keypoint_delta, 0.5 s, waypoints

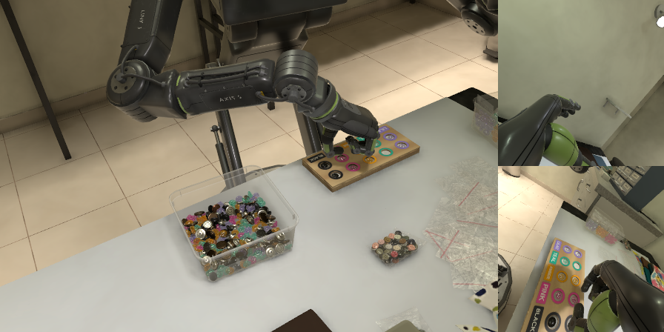R 137 557 709, -1 100 4, 98 1 20, 10, tips 18 29 106, 18 65 108, 7 43 74, -9 40 66, -21 39 59. L 293 212 619, -79 11 -60, -57 22 79, 96, tips 15 12 123, 21 -106 124, 4 -106 125, -13 -107 122, -28 -104 102. Camera 602, -5 62 78, 100 9 0

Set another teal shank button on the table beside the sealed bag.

R499498505497501488505501492t500501500i501500500m500500500r500500500l500500500 L500500500500500500500500500
